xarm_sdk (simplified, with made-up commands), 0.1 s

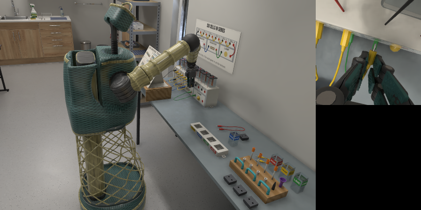R 745 273 141, 11 2 -99, 9 -100 -1, 12. Base. Camera -147 -1508 957, 28 84 -46, 96 -29 5
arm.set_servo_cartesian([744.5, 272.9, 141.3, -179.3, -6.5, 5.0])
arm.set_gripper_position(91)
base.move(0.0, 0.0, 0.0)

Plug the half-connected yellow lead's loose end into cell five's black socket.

arm.set_servo_cartesian([751.9, 274.0, 142.0, -179.2, -6.5, 5.0])
arm.set_gripper_position(3)
